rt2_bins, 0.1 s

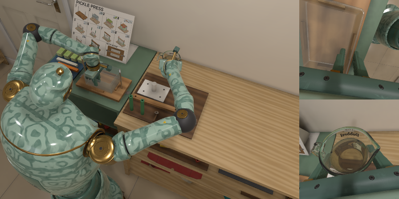R 699 -176 204, 73 36 -58, 44 -90 0, 85. L 438 135 86, 0 1 -100, -99 -16 0, 20. Base. Camera -149 -571 1123, 51 31 -81, 55 -84 2

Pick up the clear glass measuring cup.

0 128 128 128 128 128 128 82 128 128 128 128 128 128 209 128 128 128
